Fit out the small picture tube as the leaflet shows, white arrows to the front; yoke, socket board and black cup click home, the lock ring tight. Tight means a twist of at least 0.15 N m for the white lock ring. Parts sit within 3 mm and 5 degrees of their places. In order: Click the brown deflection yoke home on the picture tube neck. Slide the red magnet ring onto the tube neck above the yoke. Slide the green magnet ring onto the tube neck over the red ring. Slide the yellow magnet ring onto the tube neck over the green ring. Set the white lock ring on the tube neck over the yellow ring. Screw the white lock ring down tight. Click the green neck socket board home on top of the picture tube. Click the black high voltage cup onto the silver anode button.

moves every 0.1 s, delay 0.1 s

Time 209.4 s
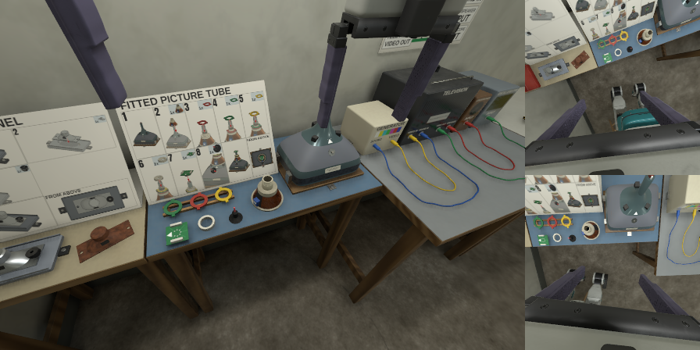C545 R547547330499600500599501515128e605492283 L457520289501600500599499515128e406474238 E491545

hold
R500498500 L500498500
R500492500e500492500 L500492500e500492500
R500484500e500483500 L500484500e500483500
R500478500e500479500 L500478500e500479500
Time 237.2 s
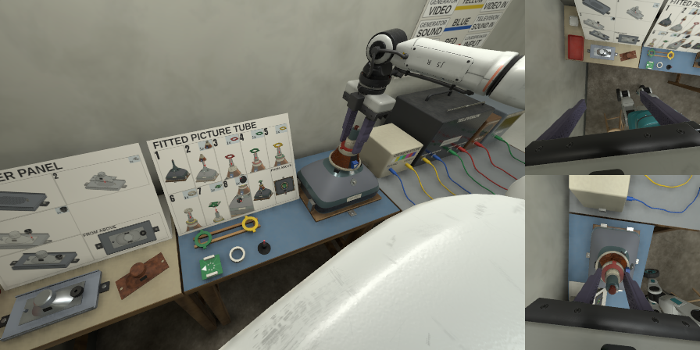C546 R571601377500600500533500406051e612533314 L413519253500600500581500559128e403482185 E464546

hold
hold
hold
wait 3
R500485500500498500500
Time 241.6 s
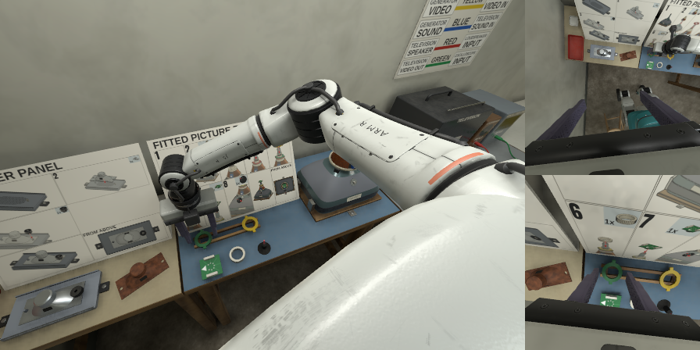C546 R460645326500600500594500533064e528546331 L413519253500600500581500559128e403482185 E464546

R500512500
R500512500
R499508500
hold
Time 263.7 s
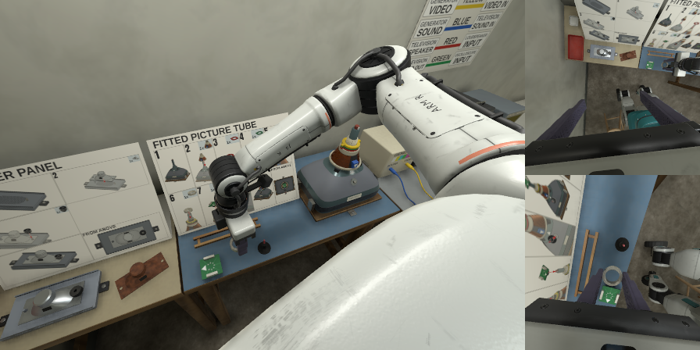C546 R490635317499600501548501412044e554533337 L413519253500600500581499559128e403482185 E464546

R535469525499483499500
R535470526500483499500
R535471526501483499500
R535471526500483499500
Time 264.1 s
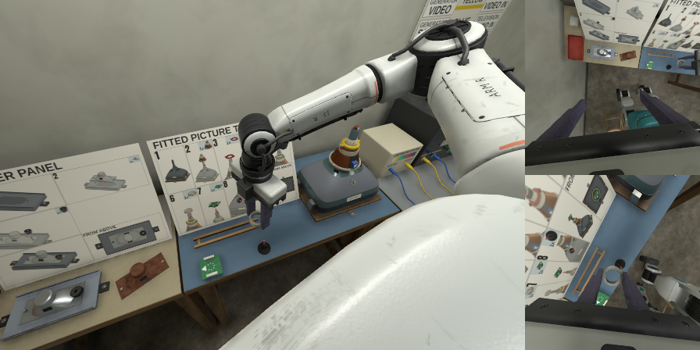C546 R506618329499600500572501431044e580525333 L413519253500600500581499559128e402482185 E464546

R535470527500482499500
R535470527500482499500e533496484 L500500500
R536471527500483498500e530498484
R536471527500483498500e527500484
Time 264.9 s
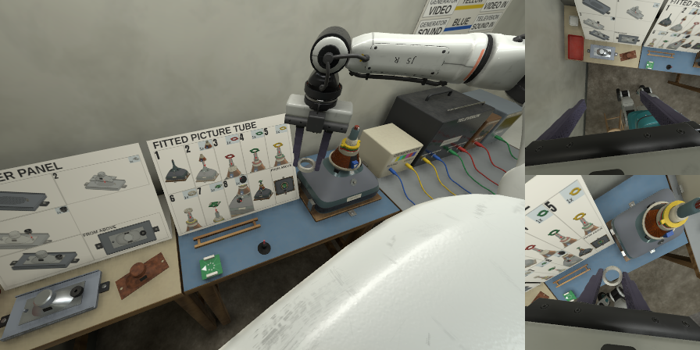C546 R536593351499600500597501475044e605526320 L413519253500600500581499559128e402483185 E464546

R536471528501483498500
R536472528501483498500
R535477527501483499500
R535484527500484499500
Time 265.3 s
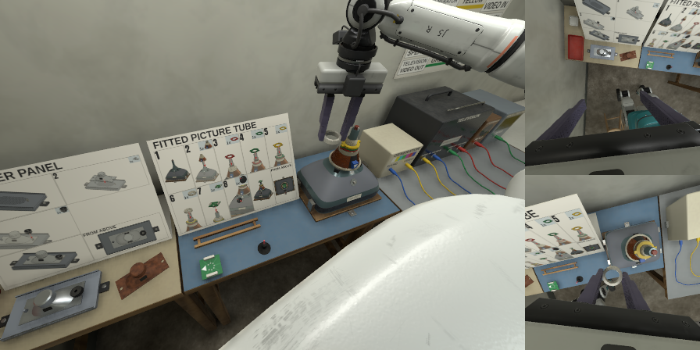C546 R552580363499600500600501502044e609527316 L413519253500600500581499559128e402482185 E464546

R536492527500485499500
R534499526501487499500
R526510520501490499500
R516520514501493498500
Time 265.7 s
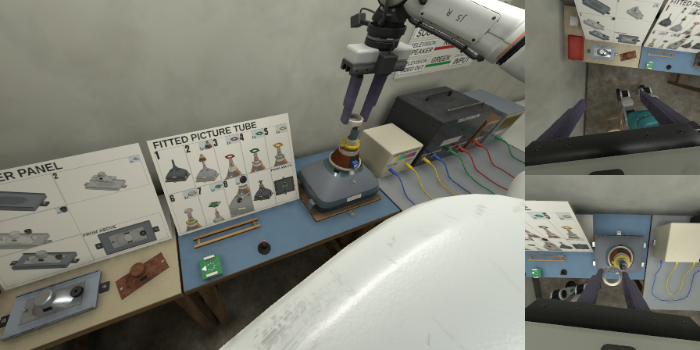C546 R567576374499600499597501525044e610528316 L413519253500600500581499559128e402482185 E464546

R508526507
R503527502501499500500
R500521500
R499513500500500500500
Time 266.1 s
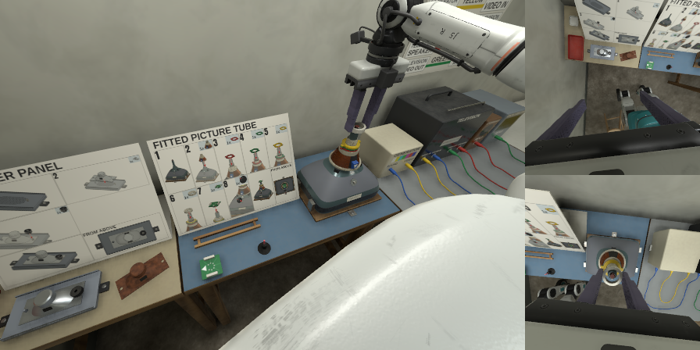C546 R572586378500600500595500532044e611530315 L413519253500600500581499559128e402482185 E464546

R500507500
R500502500
hold
hold
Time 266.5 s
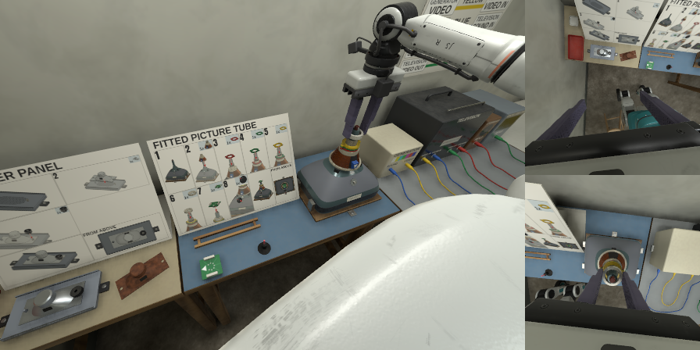C546 R572590378500600500595500532044e611531315 L413519253500600500581500559128e402482185 E464546

hold
R500504500
R500508500
R500510500
R500510500
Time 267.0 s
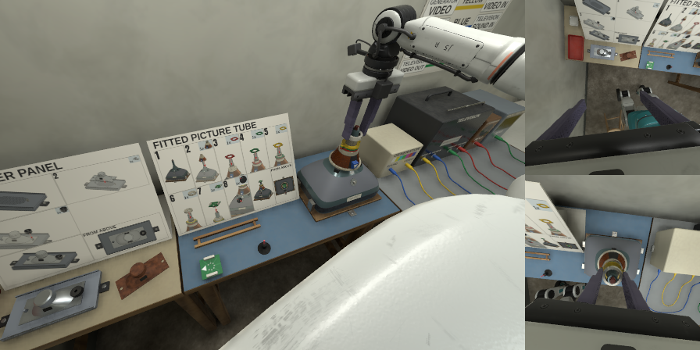C546 R572592378500600500595500532044e612531315 L413519253500600500581500559128e402482185 E464546

R500509500
R500507500
R500504500
hold
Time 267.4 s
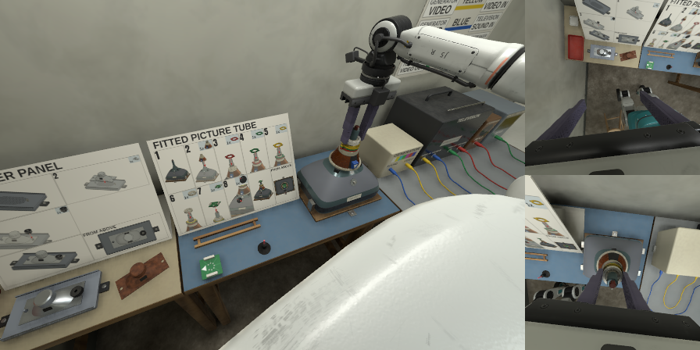C546 R572596378500600500595500532044e612532314 L413519253500600500581500559128e402482185 E464546

hold
R500502500500523500500e499496499
R500502500500545500500
R500501500500552500500
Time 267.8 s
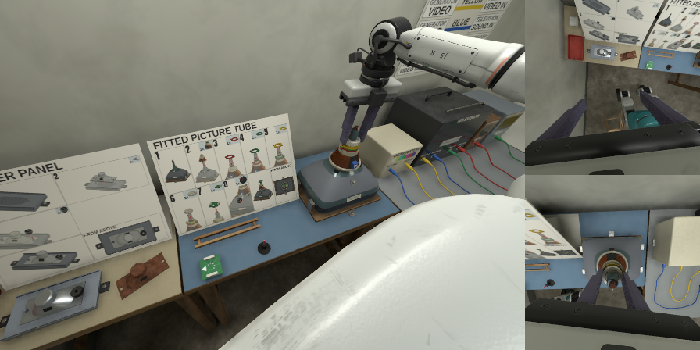C546 R572596378500600500600500508044e612531315 L413520253500600500581499558128e402483185 E464546

R500501500501553500500
R500501500501553500500
R500501500500553500500
R499501500500553501500
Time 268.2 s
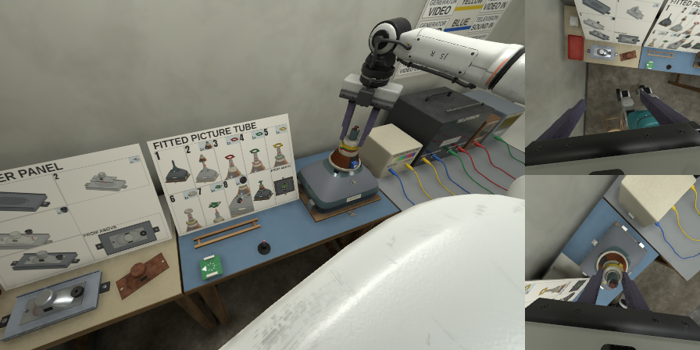C546 R572596378500600500575500433044e612532314 L413520253500600500581499559128e402483185 E464546

R499501500501553501500
R499501501501553500500
R499501501501553500500
R499501501501553501500
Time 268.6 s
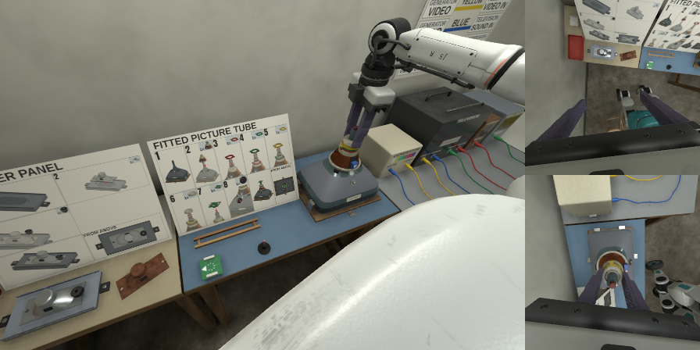C546 R572596378501600500502500400044e612532315 L413520253500600500581499559128e402483185 E464546

R499501501501553501500e501497499 Le501500500
R499501501501553500500
R499501502501553500500
R499501502501553500500
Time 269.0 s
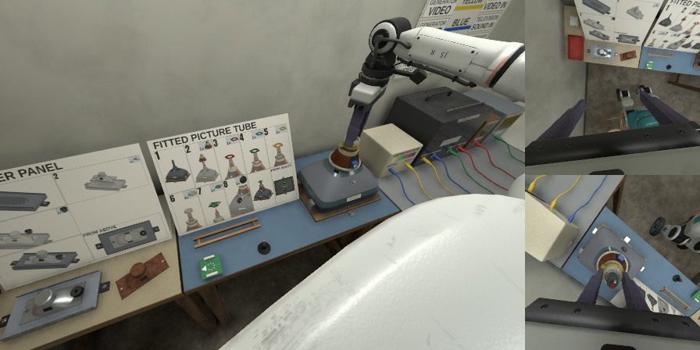C546 R572596377500600499422499437044e612531315 L413519253500600500581499559128e402482185 E464546

R499501502502553500500
R500501502502553500500
R500501502501553499500
R500501502501553499500
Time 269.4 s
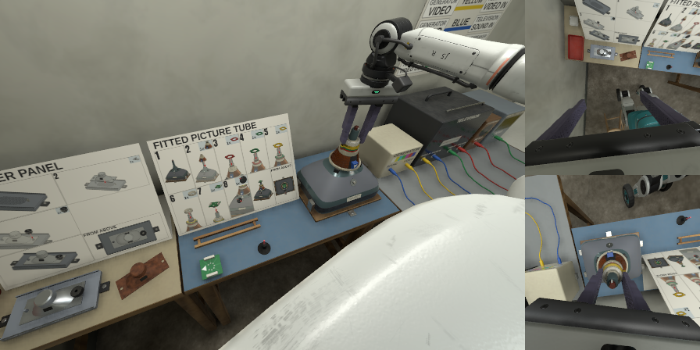C546 R572596377499600500400499504044e612531314 L413519253500600500581499559128e402482185 E464546

R500501502501553499500
R500501502501553499500
R500501502501553499500e499497500
R500500502500553500500
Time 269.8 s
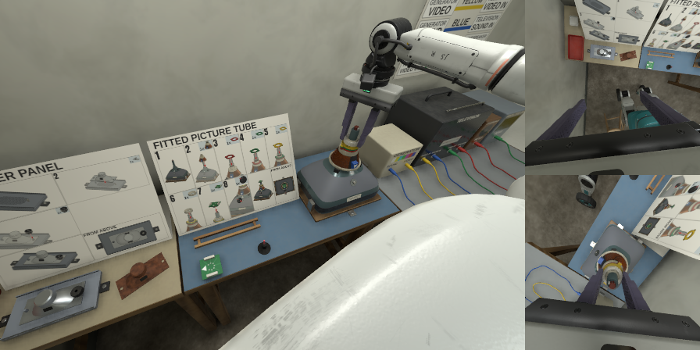C546 R571597377500600500442500582044e612532314 L413520253500600500581499558128e402483185 E464546

R500500502500553500500
R501500501500553500500
R501500501500553500500
R501500501500553500500
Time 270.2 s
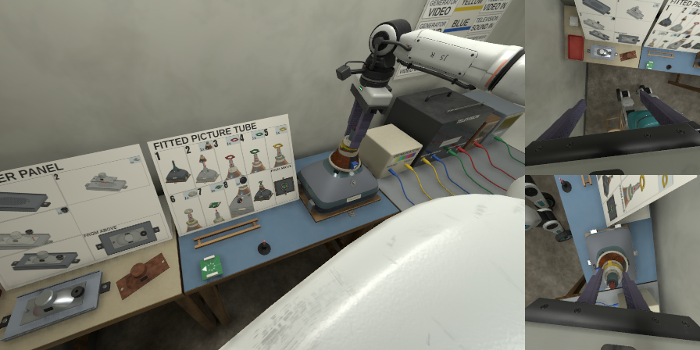C546 R572597377500600500520500598044e612532314 L413520253500600500581499559128e402483184 E464546

R501500501500549500500
R500500501500530500500
hold
hold
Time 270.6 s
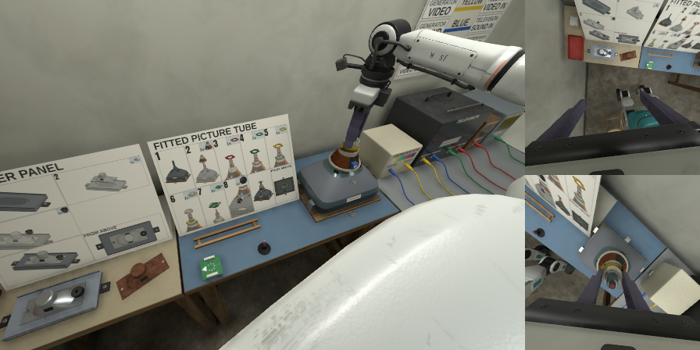C546 R571597378500600500562500578044e612532314 L413520253500600500581499559128e402483184 E464546

hold
R501500500500500499510
hold
R500500501500500500500
hold
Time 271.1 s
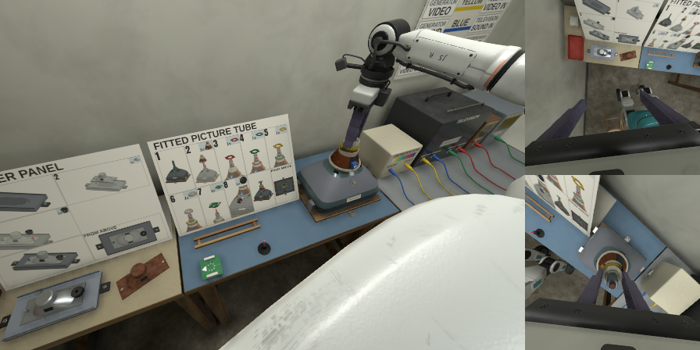C546 R572597377500600500562500578044e612532314 L413520253500600500581500559128e402483184 E464546

hold
R500500500
R500500499500488500500
R500500499500468500500
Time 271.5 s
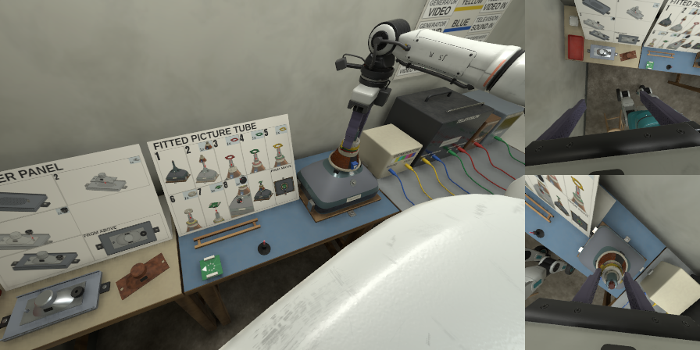C546 R571597378500600500560500580054e612532314 L413520253500600500581500559128e402483184 E464546

R500500500500454500500
R500500500500450500500
R500500500500449500500
R500500500500449500500
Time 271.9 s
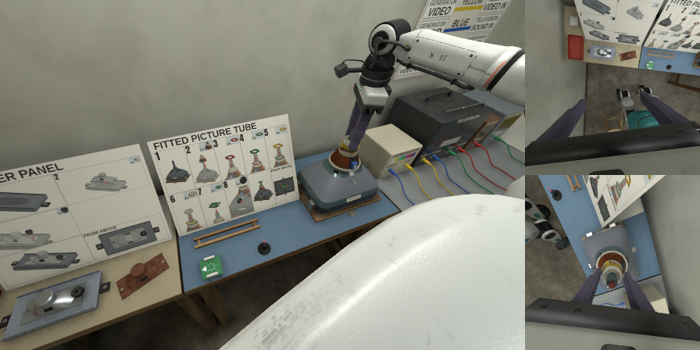C546 R572597378500600500505500600054e612533314 L413520253500600500581500559128e402483184 E464546

R500500500500449500500
R500500500500449499500
R500500500500449499500
R500500500500449500500
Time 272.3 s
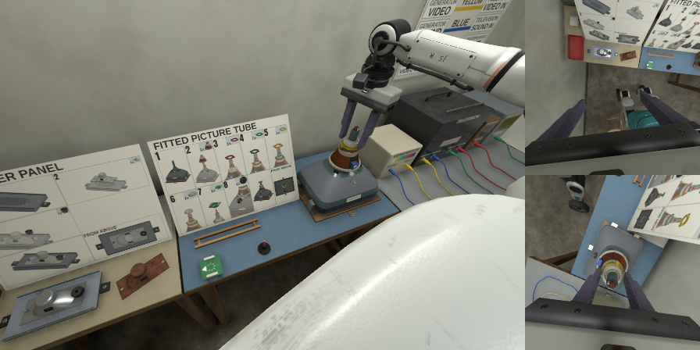C546 R572597378500600500433500574054e612533314 L413520253500600500581500559128e402483184 E464546

R500500500500450500500
R500500500500450500500
R500500500499449500500e500496500 Le500500500
R500500501499449500500
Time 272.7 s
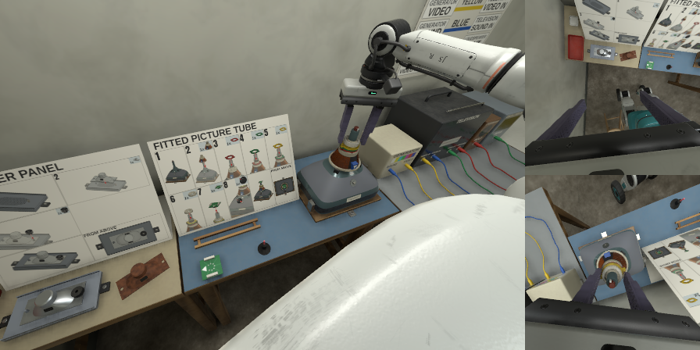C546 R571597378500600500400500505054e612533314 L413520253500600500581500559128e402483184 E464546

R500499501500449500500
R501501499500449500500
R500501500500450500500
R500500500500450500500
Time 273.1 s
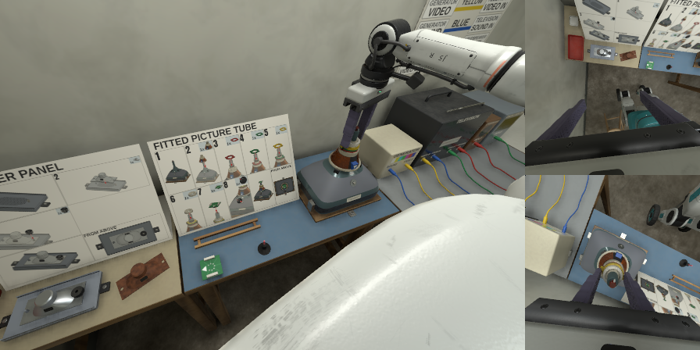C546 R572597378500600500434500425054e612533314 L413520253500600500581500559128e402483184 E464546

R500500500500449500500
R500500500500449500500
R500500500499449499500
R500500500499449499500
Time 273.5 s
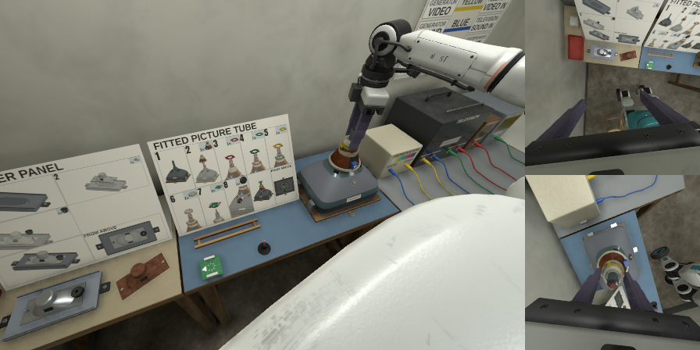C546 R572597378500600500496500400054e612533314 L413520253500600500581500559128e402483184 E464546

R500500500500450500500
R500500500500450500500
R500500500500449500500
R500500500499449500500e499496501 Le500500500
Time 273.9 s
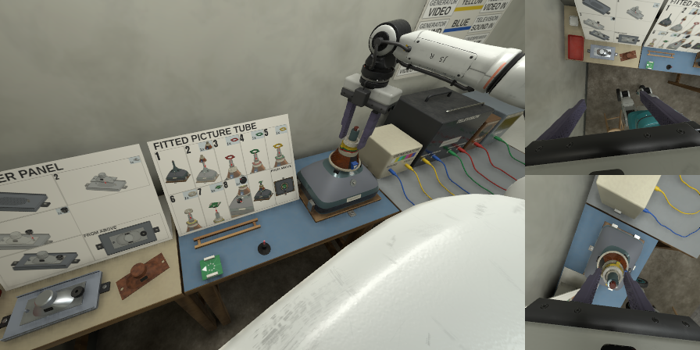C546 R571597378500600500575500434054e612533314 L413520253500600500581500559128e402483184 E464546

R500500500499461500500
R500499500500482500500
hold
hold
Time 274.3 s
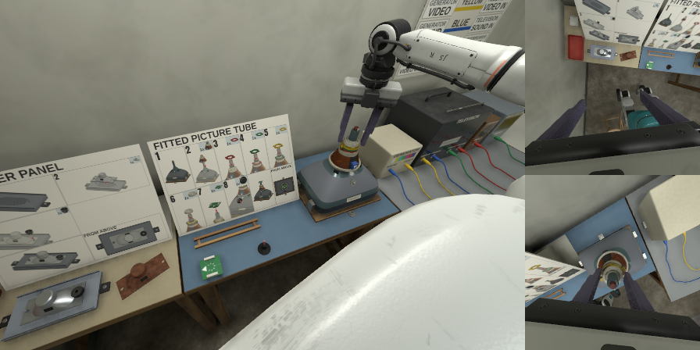C546 R572597378500600500596500473054e612532314 L413520253500600500581500559128e402483184 E464546

hold
R500500500500500500460
R500500500500500500460
R500500500500500500460
hold
R500500500500500500460
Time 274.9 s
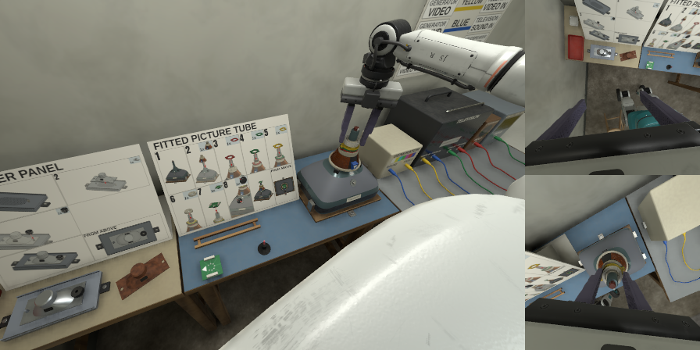C546 R572597377500600500596500474044e612532314 L413520253500600500581500559128e402483184 E464546

R500500500500500500490
R500500500500512500490
R500500500500533500490
R500500500500546500500
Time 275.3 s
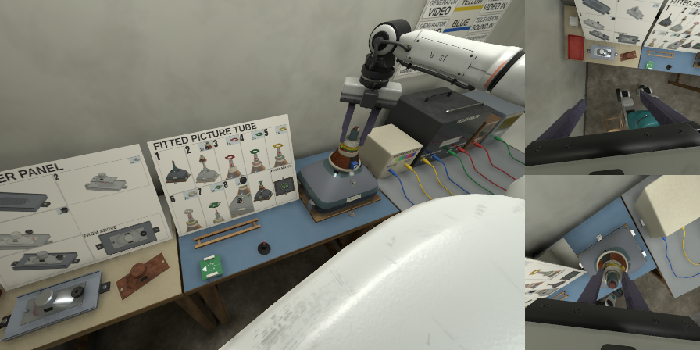C546 R572597377500600500591500459043e612532314 L413520253500600500581500559128e402483184 E464546

R500500500501550500500
R500500500501551500500
R500500500500551500500
R500500500500551500500
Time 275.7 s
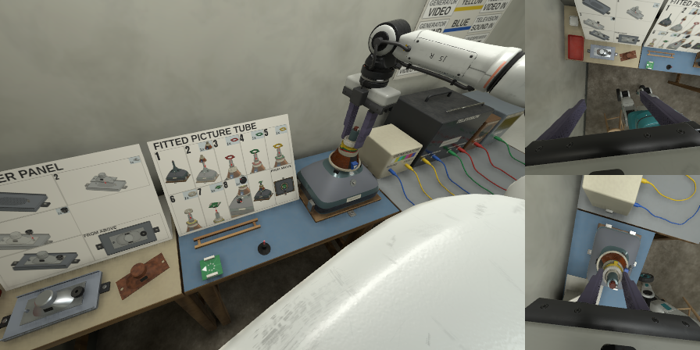C546 R572597377500600500528500404043e612533314 L413520253500600500581500559128e402483184 E464546

R500500500501551500500
R500500500501551500500
R500500500501551500500
R500500500501551500500
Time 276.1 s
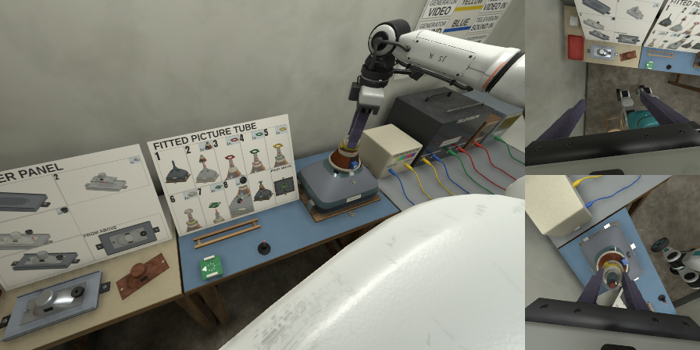C546 R572597377500600499451499413043e612533314 L413520253500600500581500559128e402483184 E464546

R500500500501550500500
R500500500501550500500e501497499 Le500500500
R500499501501551500500
R500499501501551499500
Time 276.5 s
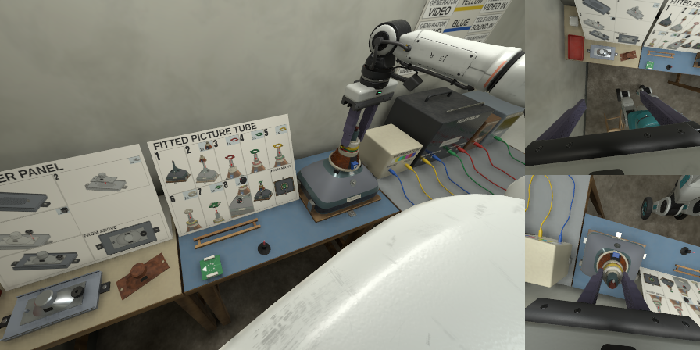C546 R572597377500600499407499463043e612533314 L413520253500600500581500559128e402483184 E464546

R500499501501551499500
R500499501501551499500
R500499501501551499500
R500499501501551499500
